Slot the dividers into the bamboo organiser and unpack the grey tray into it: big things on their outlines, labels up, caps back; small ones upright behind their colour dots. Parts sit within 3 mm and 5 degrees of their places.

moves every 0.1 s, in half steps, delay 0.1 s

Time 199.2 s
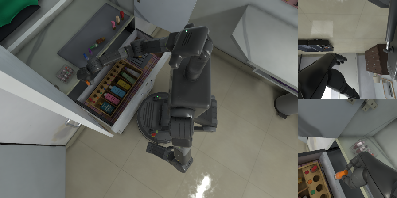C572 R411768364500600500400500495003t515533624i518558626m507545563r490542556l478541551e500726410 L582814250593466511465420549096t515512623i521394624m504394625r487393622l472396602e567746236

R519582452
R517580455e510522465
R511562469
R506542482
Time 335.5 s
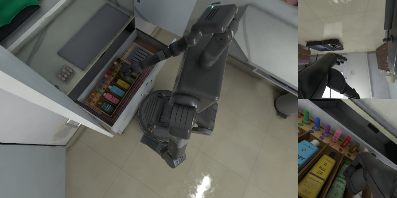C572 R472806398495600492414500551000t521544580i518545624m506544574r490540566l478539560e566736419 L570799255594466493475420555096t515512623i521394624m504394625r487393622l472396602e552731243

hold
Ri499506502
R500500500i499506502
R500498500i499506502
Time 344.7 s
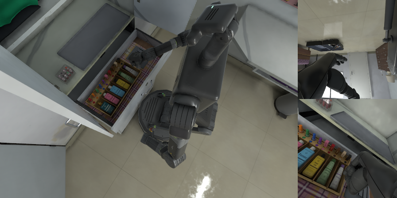C572 R492767399495600492414499551000t521544580i517548625m506544574r490540566l478539560e580730435 L571799255594466493475420555096t515512623i521394624m504394625r487393622l472396602e552731243

R529458449e493516471
R520470464e492512477
R510486483e495506487
Re498502496
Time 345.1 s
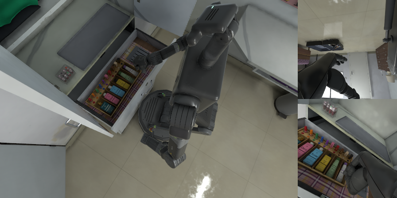C572 R499757387495600492414500551000t521544580i517548625m506544574r490540566l478539560e579734428 L570799255594466493475420555096t515512623i521394624m504394625r487393622l472396602e552731243

R500500502
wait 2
Rt500500508i499509502m500500504r500500501
Rt498493528i499523505m499503521r500499513l501498505
Rt496469542i499542503m498524542r498513540l501500526
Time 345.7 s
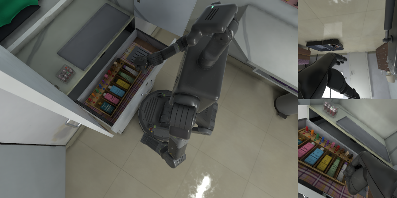C572 R500757387495600492414500551000t521544585i517551626m506543577r490540567l478539560e579734428 L570799255594466493475420555096t515512623i521394624m504394625r487393622l472396602e552731243

Rt495451534i502544500m498555544r497544552l497525546
Rt496453514i502534496m499551527r497560539l492559538
Ri502518496m500533507r500548514l493559516
Rt499488497i503509497m500516499r501526500l498538495
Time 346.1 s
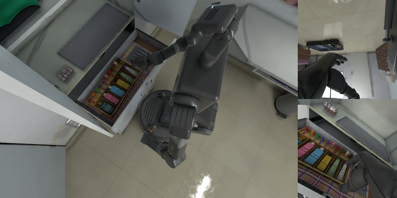C572 R500757387495600492414500551079t516500626i518597627m504590626r487579622l474564608e579734429 L570799255594466493475420555096t515512623i521394624m504394625r487393622l472396602e552731243

Rm500509499r500512498l501515493
Rl501507496
Rm500502500
hold
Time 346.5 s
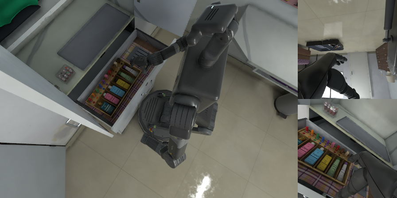C572 R500757387495600492414500551096t515488623i521602625m504606625r487606622l472601604e579734429 L570799255594466493475420555096t515512623i521394624m504394625r487393622l472396602e552731243

Ri500504499
hold
hold
hold
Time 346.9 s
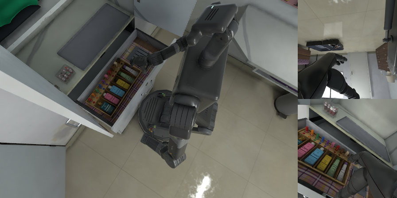C572 R500757387495600492414500551096t515488623i521605625m504606625r487607622l472603603e579734429 L570799255594466493475420555096t515512623i521394624m504394625r487393622l472396602e552731243

hold
hold
hold
hold
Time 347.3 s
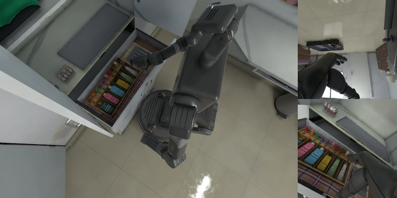C572 R500757387495600492414500551096t515488623i521606624m504606625r487607622l472603603e579734429 L570799255594466493475420555096t515512623i521394624m504394625r487393622l472396602e552731243

hold
hold
hold
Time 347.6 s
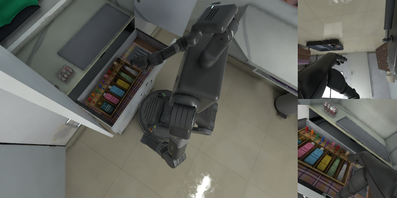C572 R500757387495600492414500551096t515488623i521606624m504606625r487607622l472603603e579734429 L570799255594466493475420555096t515512623i521394624m504394625r487393622l472396602e552731243

hold
hold
hold
hold
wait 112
done
